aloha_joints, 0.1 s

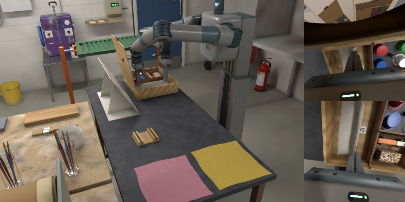R joints 78 23 -93 129 -103 91 -82, 407 -47 66, 0 0 -100, 15 -99 0, 2. L joints 102 6 -122 87 -75 60 -98, 613 -16 66, 0 0 -100, 14 -99 0, 2. Torso joints 748. Base. Camera 820 1590 791, -16 -87 -47, -98 20 -4
[1.782, 0.111, -2.136, 1.524, -1.304, 1.054, -1.717, 0.02, 1.365, 0.402, -1.625, 2.260, -1.805, 1.592, -1.430, 0.02, 0.748, 0.000, 0.000, 0.000]

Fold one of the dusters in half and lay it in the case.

[1.761, 0.069, -2.154, 1.481, -1.300, 1.032, -1.716, 0.00, 1.343, 0.444, -1.645, 2.266, -1.843, 1.577, -1.460, 0.00, 0.747, 0.000, 0.000, 0.000]
